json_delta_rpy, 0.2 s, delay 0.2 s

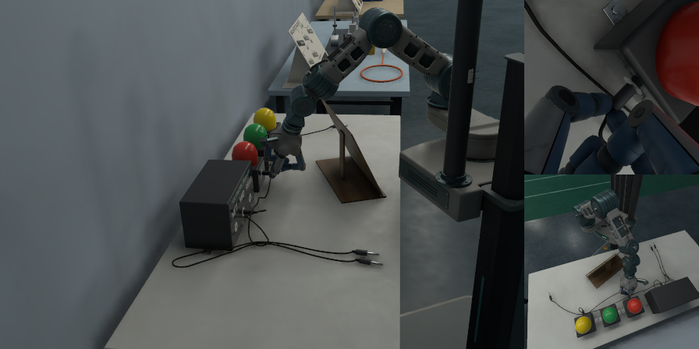R 386 482 53, 30 28 -91, 89 -44 16, 0, tips 0 -13 157, -24 0 99, 0 6 152, -21 0 125. Base. Camera -1145 995 833, 86 -27 -44, -32 -94 -6

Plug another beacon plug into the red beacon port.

{"arm": {"position": {"x": -0.8, "y": 1.9, "z": 1.2}, "thumb": {"thumb_x": 0.0, "thumb_y": -4.7, "thumb_z": 4.4}}}
